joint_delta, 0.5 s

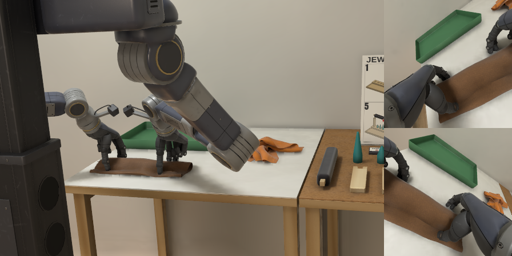R joints 26 43 -77 90 16 -73 60, 523 -32 797, -3 13 -99, 100 -3 -3, 69, tips 15 5 124, 24 88 126, 7 89 125, -10 40 66, -21 39 60. L joints 49 60 -98 94 36 -57 57, 528 139 798, -4 -13 -99, -100 4 4, 68, tips 15 -5 124, 23 -89 126, 6 -89 125, -10 -40 66, -21 -39 59. Torso joints 548. Base. Camera -895 -644 1281, 91 34 -24, 33 -94 -7

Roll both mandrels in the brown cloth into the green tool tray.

R500500500499503499499483t500509500i500491499m500492500r500500500l500500500 L500500500500501499500482t500490500i500508500m500510500r500501500l500500500 B500500500
